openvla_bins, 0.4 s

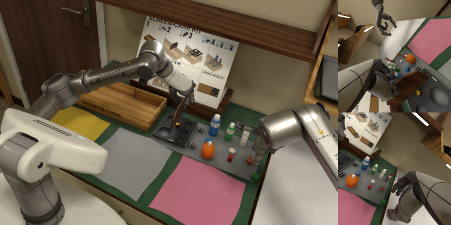R 276 129 835, -9 75 65, 54 -51 66, 45, tips 14 20 134, 26 81 135, 6 81 135, -11 43 71. L 49 -36 1039, 8 55 83, -91 -31 29, 0, tips 17 -42 134, 26 -58 135, 9 -58 136, -11 -47 60. Base. Camera 800, 9 -75 -65

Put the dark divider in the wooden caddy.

128 128 128 128 128 128 112 128 128 128 128 128 128 128 128 128 128 128 128 87 110 144 127 131 124 0 128 128 128 128 128 128 128 128 128 128 128 128 128 128 128
